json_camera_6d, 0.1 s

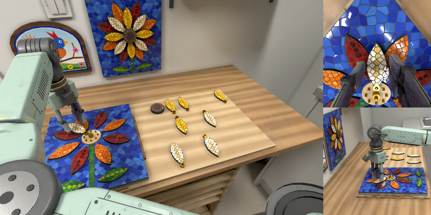R -302 51 586, 0 76 65, 46 -58 68, 40. Base. Camera 485, 1 -76 -65
{"arm": {"position": [-0.302, 0.051, 0.586], "rotation": [-0.888, -0.298, 0.350, 0.459, -0.575, 0.677], "gripper": 0.040}, "base": [0.000, 0.000, 0.000]}

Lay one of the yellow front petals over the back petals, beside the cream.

{"arm": {"position": [-0.273, 0.027, 0.582], "rotation": [-0.854, -0.337, 0.396, 0.520, -0.553, 0.651], "gripper": 0.046}, "base": [0.000, 0.000, 0.000]}
